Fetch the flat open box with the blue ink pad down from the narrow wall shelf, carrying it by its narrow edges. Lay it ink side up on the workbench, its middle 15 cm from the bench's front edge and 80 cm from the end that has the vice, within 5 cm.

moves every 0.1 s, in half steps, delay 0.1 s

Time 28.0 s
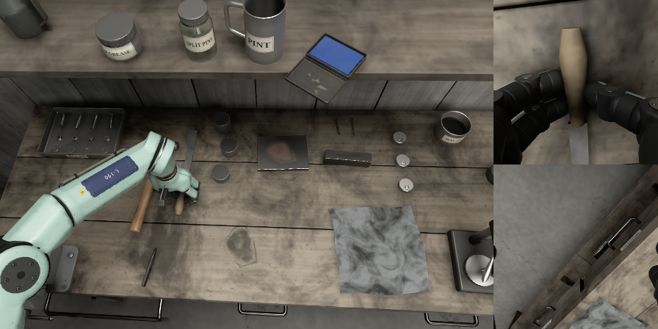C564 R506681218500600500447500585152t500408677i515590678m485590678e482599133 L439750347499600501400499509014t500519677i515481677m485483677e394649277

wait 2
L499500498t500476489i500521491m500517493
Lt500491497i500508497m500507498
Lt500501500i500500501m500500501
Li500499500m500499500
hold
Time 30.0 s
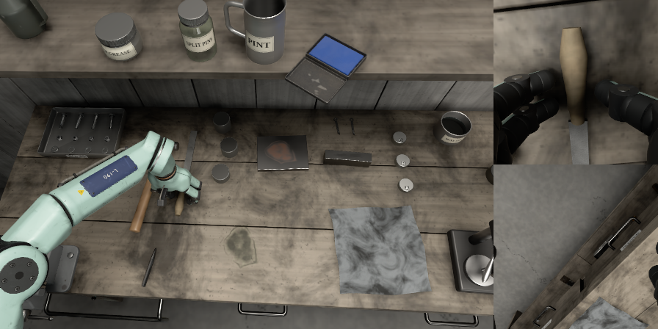C564 R506681218500600500447500585152t500408677i515590678m485590678e482599133 L439748347500600500400500509039t500532677i515470678m485470678e394648277

L508434498499498498500t500511500i500489500m500489500
L516418496498496496500t500511500i500489500m500489500
L521406493498490492500t500511500i500489500m500489500
L526402493495482487500t500511500i500489500m500488500
L526404493492474481500t500511500i500488500m500488500
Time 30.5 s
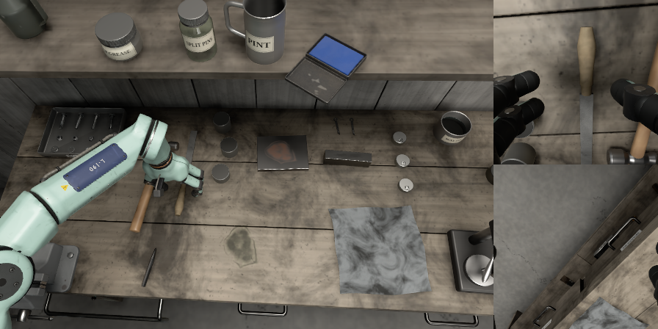C564 R506681218500600500447500585152t500408677i515590678m485590678e482599133 L443728346504600500400504504072t500548677i515453678m485454678e394639274

L528414492490470478500t500511500i500488500m500488500
L525424491492470477500t500511500i500488500m500489500
L525430491492470477500t500512500i500489500m500489500
L526432493492470477500t500508500
L526432493492470477500
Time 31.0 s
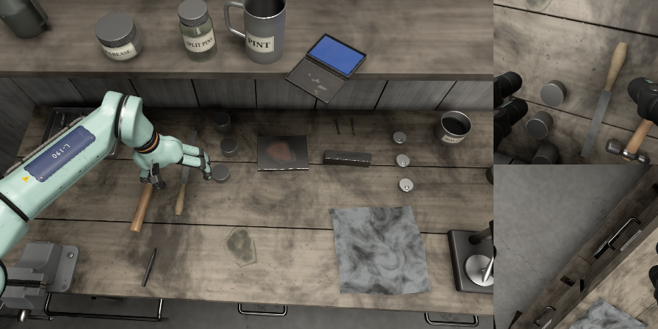C564 R506681217500600500447500585152t500408677i515590678m485590678e482599133 L450707344524597496405522477107t500566677i515436678m485436678e390631270

L528432492492470477500
L528432489492470477500e467472486
L531432490492470477500
L531432490492470477500
L531434490492470477500
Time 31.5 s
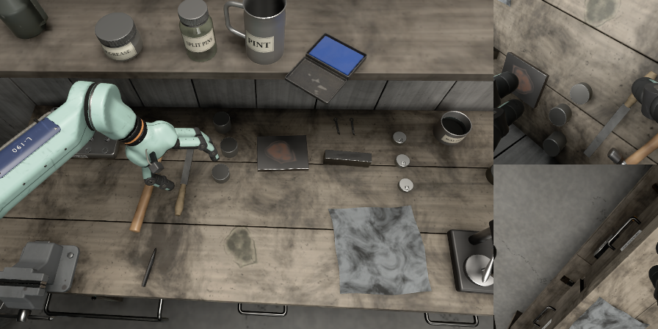C564 R506681218500600500447500585152t500408677i515590678m485590678e482599133 L459689342543590499421537450112t500568677i515434678m485434678e383623267

L531434490494470476500
L531434490494470476500
L533434489492470477500
L535434488492470477500
L536434490494470476500
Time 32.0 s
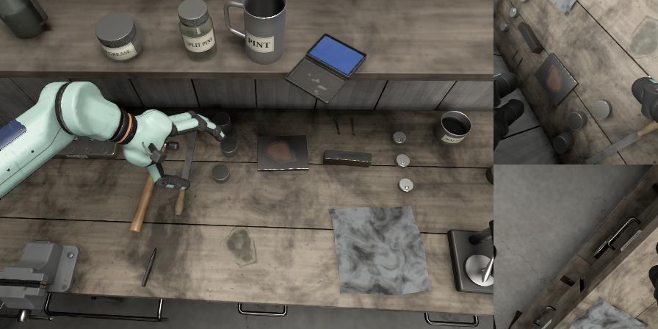C564 R506681218500600500447500585152t500408677i515590678m485590678e482599133 L467671339560580508447547429112t500568677i515434678m485434678e377614260

L536434490494470476500
L536436490492470477500
L536436492492470477500
L539438493494470476500
L541438492494470476500
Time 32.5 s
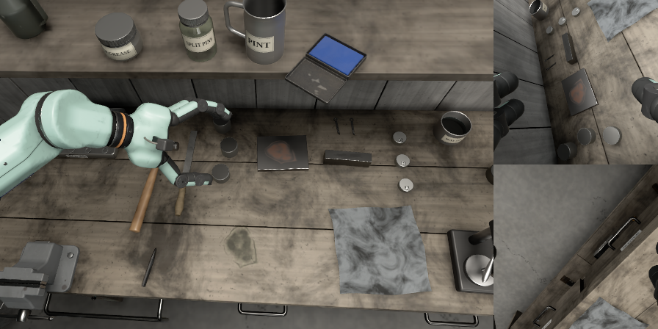C564 R506681218500600500447500585152t500408677i515590678m485590678e482599133 L477654337571567521479549415112t500568677i515434678m485434678e374605252

L541438492494470476500
L545438494492470477500
L548442497492470477500
L551444498494470476500
L553452501495470478500
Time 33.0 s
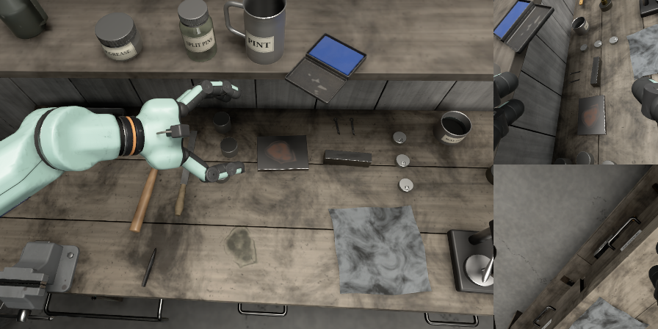C564 R506681218500600500447500585152t500408677i515590678m485590678e482599133 L489638336576554537513544411112t500568677i515434678m485434678e376598245

L556458507493470479500
L559470514494472480500
L558478519494472480500
L556486524494474480500
L555490530496474480500
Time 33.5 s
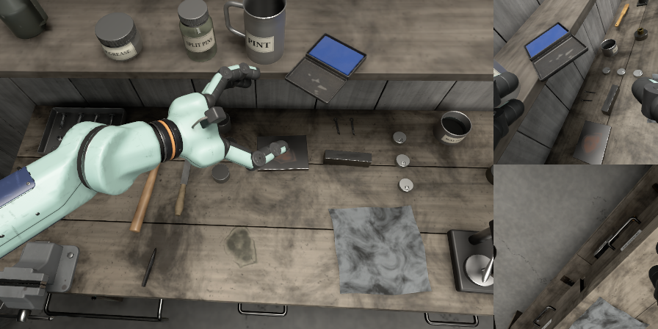C564 R506681218500600500447500585152t500408677i515590678m485590678e482599133 L504629340573543553542533415112t500568677i515434678m485434678e387596241

L554498537496472480500
L554502541494472480500
L550504543494472480500
L542506541495474482500
L535506536497478486500
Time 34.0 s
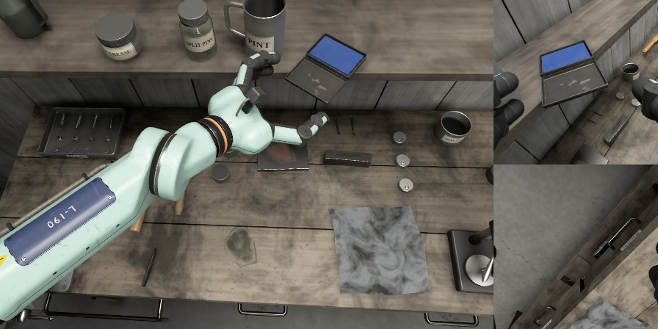C564 R506681218500600500447500585152t500408677i515590678m485590678e482599133 L517629350566534567565518427112t500568677i515434678m485434678e408600239

L524506528499484489500
L517504518500488491500
L506502508500494496500
hold
L498500501
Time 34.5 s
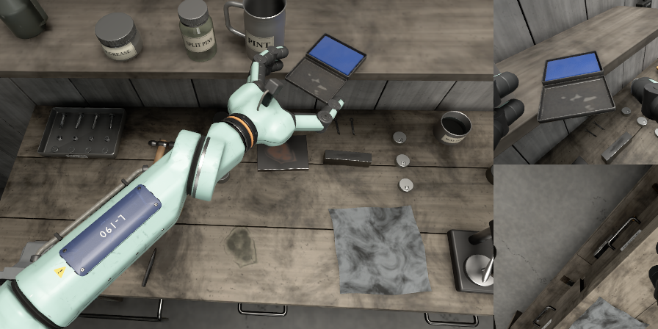C564 R506681218500600500447500585152t500408677i515590678m485590678e482599133 L522630355561531573574512434112t500568677i515434678m485434678e422605237

hold
hold
hold
L504502507502500499500
L510504515504500498500
L517508523505500497500
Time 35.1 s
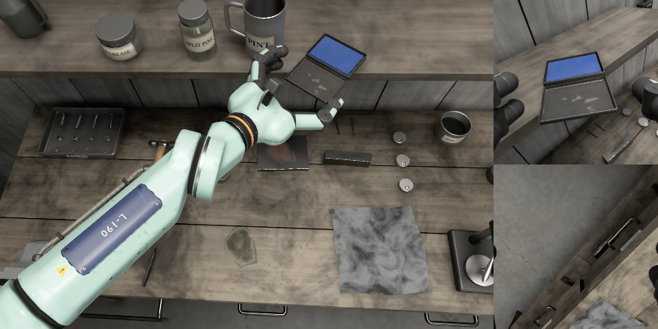C564 R506681217500600500447500585152t500408677i515590678m485590678e482599133 L523630356561530573574512434112t500568677i515434678m485434678e422606237

L520510528506500494500
L521512532508500494500
L525512534508500494500
L529512537508500494500
L528514539510498493500
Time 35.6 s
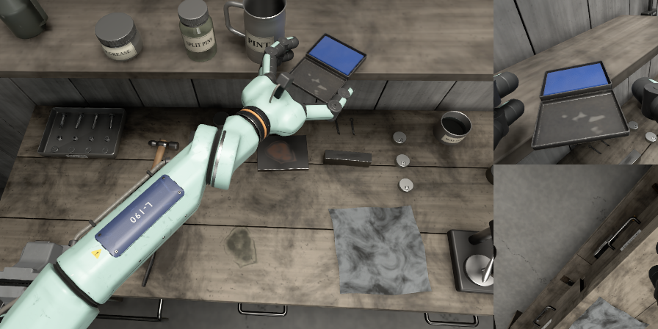C564 R506681218500600500447500585152t500408677i515590678m485590678e482599133 L529632364562523575574512434112t500568677i515434678m485434678e427615243

L526514536510500493500
L523512531508500494500
L518510525
L517508518
L512506514502500499500
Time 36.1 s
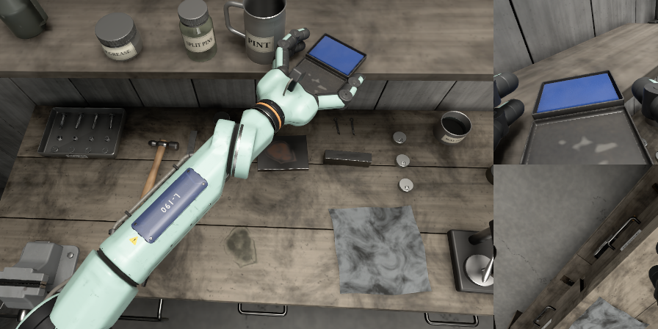C564 R506681218500600500447500585152t500408677i515590678m485590678e482599133 L535636372563516576575512436112t500568677i515434678m485434678e434631250

L507506512
hold
hold
hold
hold
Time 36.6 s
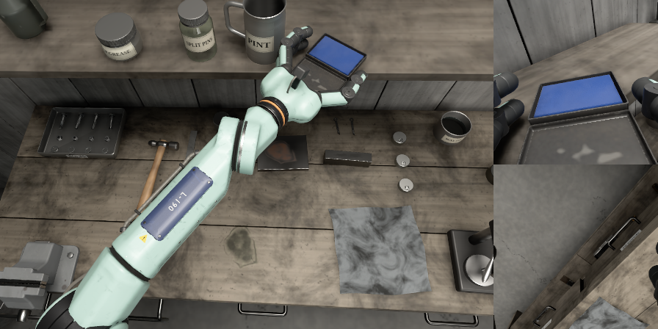C564 R506681218500600500447500585152t500408677i515590678m485590678e482599133 L536637374563516576575513436112t500568677i515434678m485434678e436639253

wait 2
L500500500
L500504500
L503508501
L504510503
L503512501
L501512502
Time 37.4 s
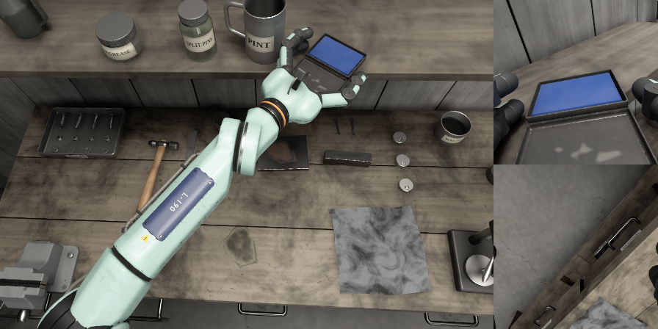C564 R506681218500600500447500585152t500408677i515590678m485590678e482599133 L536638374563516576575513436112t500568677i515434678m485434678e436640254

L500510500
hold
hold
Lm500499500
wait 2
Lt500475500m500498500
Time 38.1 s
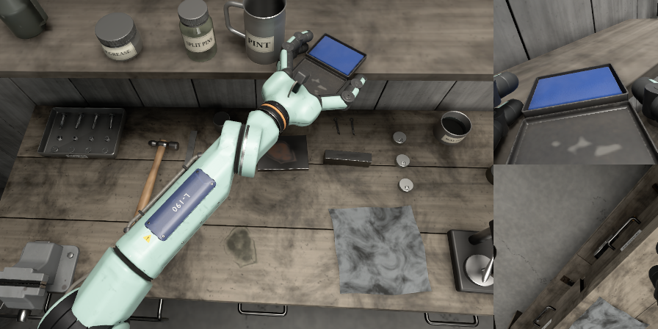C564 R506681217500600500447500585152t500408677i515590678m485590678e482599133 L537640374563515576575513436112t500568677i515434678m485433678e436639253

Lt500471501m500510500
Lt500472499m500522501
Lt500472497
Lt500472496
Lt500471495m500525501
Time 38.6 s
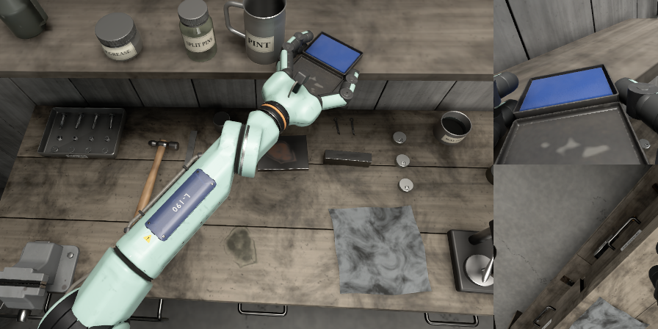C564 R506681217500600500447500585152t500408677i515590678m485590678e482599133 L537640374563516576575513436094t500549679i515434678m485430678e436639253

Lt500471494
Lt500470494
Lt500470493
hold
hold
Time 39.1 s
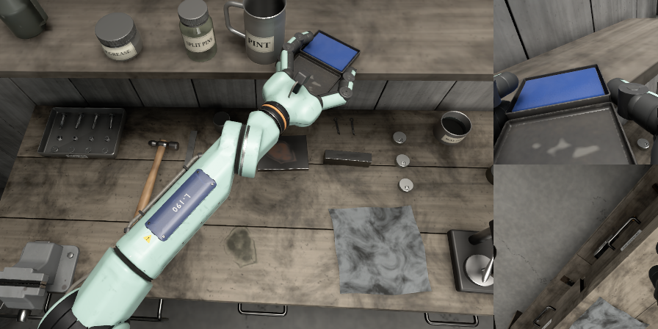C564 R506681217500600500447500585152t500408677i515590678m485590678e482599133 L537640374563516576575513435090t500541679i515434678m485423677e436639253

hold
L497494495
L492486486
L488480470
L483478459
L476482451
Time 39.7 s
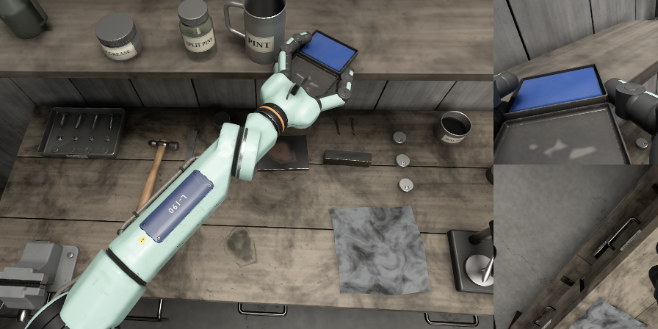C564 R506681218500600500447500585152t500408677i515590678m485590678e482599133 L535638371563516576575512436089t500539679i515434678m485421676e435631250

L472486447
L466488441
L461490432e481422431
L457492428e479426427
L454502423e476432426
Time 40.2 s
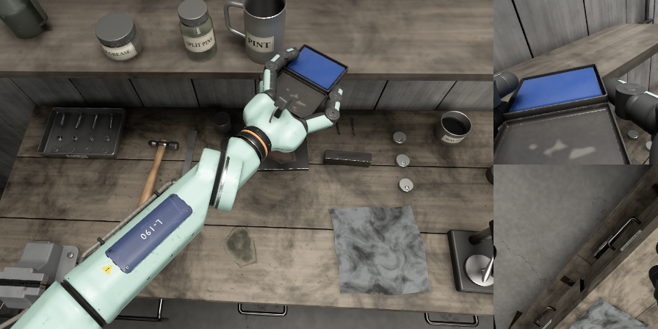C564 R506681218500600500447500585152t500408677i515590678m485590678e482599133 L527635357563515576575512436089t500539679i515434678m485421676e429609235

L450514420e474438430
L452534419e477448435
L454550423e480460445
L460570429498500501500e489476458
L464582437
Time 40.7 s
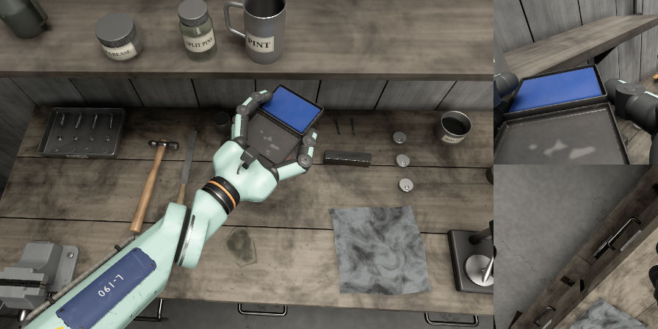C564 R506681217500600500447500585152t500408677i515590678m485590678e482599133 L514641336563515576575512436089t500539679i515434678m485421676e422594218

L469590446
L475596452
L478600455499500503500e530516500
L479602461e538522503
L478602464e541530510
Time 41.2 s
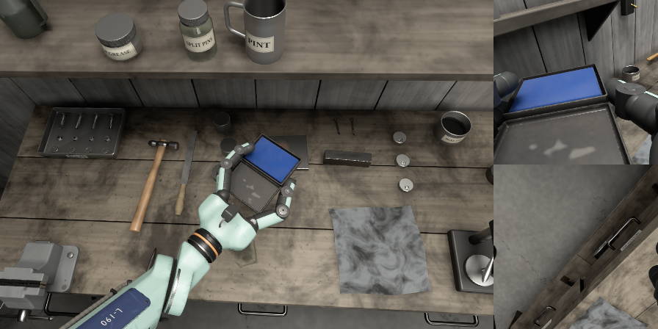C564 R506681218500600500447500585152t500408677i515590678m485590678e482599133 L506664322563516576575512436089t500539679i515434678m485421676e424594214

L479604466e544536515
L481604469e548544517
L483606473498500501500e553552522
L484608474e554558525
L488608477e555566527
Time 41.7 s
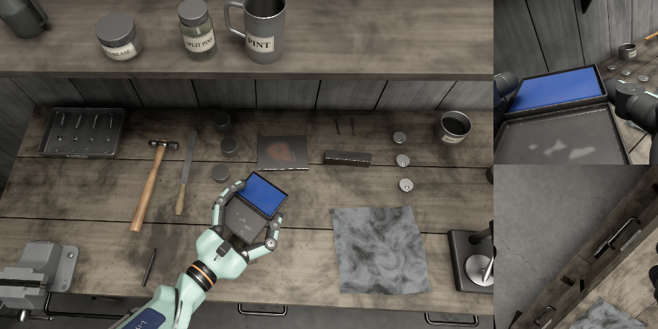C564 R506681217500600500447500585152t500408677i515590678m485590678e482599133 L500691314562517576576513436089t500539679i515434678m485421676e436604218

L489610483e555576530
L492608489e553582531
L493608490498500501500e548586531
L493608490e545590528
L494600492e536588529
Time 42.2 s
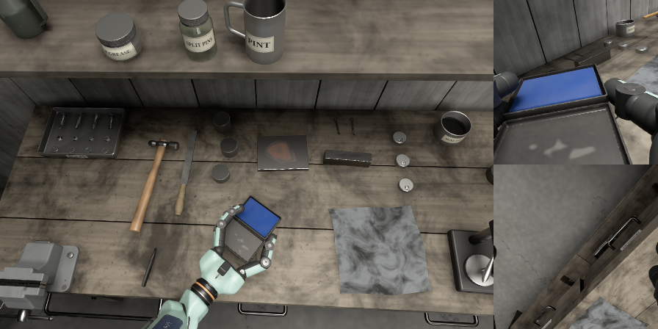C564 R506681218500600500447500585152t500408677i515590678m485590678e482599133 L497720310562518576576512436089t500539679i515434678m485421676e450624226

L495590496e529582525
L496576497e522570520
L499564498e516560514
L499548498e512546510
L499534498
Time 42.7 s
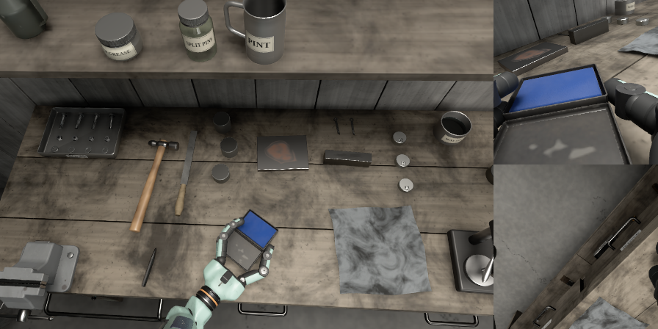C564 R506681218500600500447500585152t500408677i515590678m485590678e482599133 L496742309562518576575512435089t500539679i515434678m485421676e458644231

L499518498
hold
hold
L500500500
hold
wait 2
